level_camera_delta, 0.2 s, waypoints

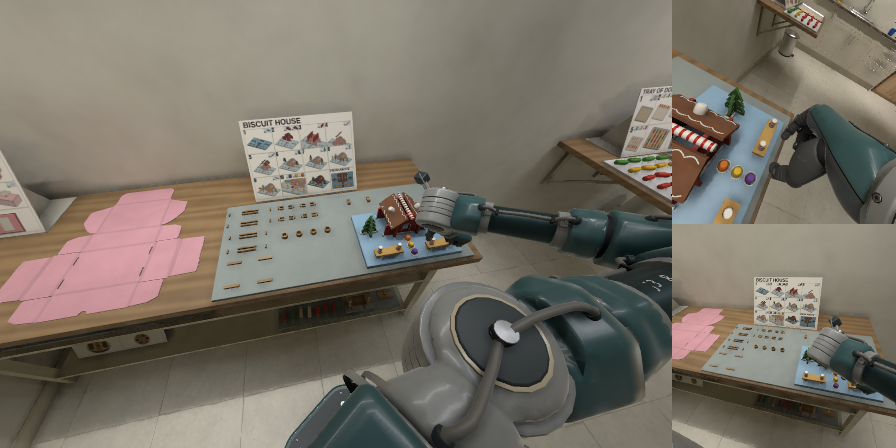R 288 499 391, -5 97 23, 98 0 21, 24, tips 15 20 124, 15 74 125, 6 44 74, -10 40 66, -21 39 59. Base. Head -43 49. Camera 627, 0 75 66, 100 0 0

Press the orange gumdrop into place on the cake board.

R469529524513503503502t500499500i500501500m500500500r500500500l500500500 E500500
